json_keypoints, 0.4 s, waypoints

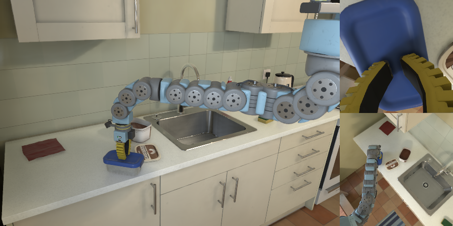R 661 -446 69, 1 0 -100, -56 -83 -1, 16. Base. Camera 807 535 658, -31 -88 -37, -94 33 1
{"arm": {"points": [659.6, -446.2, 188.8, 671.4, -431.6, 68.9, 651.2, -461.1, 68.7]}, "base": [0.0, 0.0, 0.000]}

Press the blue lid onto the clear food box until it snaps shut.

{"arm": {"points": [651.7, -439.5, 221.3, 673.8, -408.9, 101.6, 632.4, -469.8, 101.0]}, "base": [-0.1, 0.1, 0.000]}
